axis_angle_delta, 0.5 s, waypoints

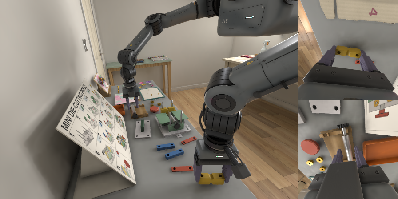R 557 -186 49, 0 1 -100, 100 0 0, 40. L 385 331 38, 0 0 -100, 96 -29 0, 73. Base. Camera 606 572 439, -18 -89 -42, -97 23 -7

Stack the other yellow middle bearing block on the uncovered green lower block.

right position: 0.0 0.0 -2.0; rotation: 0.98 -0.21 -0.07 0.4
left position: -0.1 -10.7 5.2; rotation: 0.04 -0.01 1.00 6.8; gripper: 6.2
